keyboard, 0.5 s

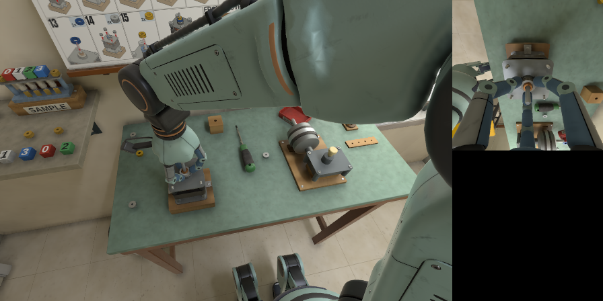R -102 440 260, 1 100 0, 33 0 95, 22, tips 0 -19 147, 17 10 147, -16 9 146. Base. Camera 571, 0 81 59, 100 0 0

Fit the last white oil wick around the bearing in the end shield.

> r1 z9 thumb 0 -5 0 index 5 2 0 middle -5 3 1
